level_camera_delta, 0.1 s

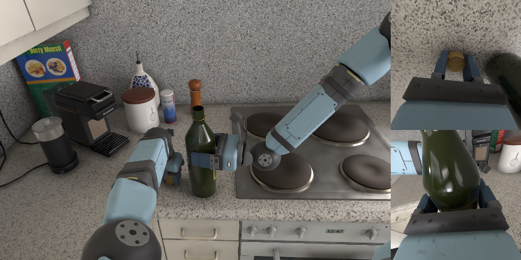R -18 461 585, -97 0 25, 25 0 97, 77. L -117 597 626, 8 97 23, 94 0 -33, 34. Camera 613, -4 56 83, 100 7 0

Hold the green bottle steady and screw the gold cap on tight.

R499501500500500500490 L500500500500500500490
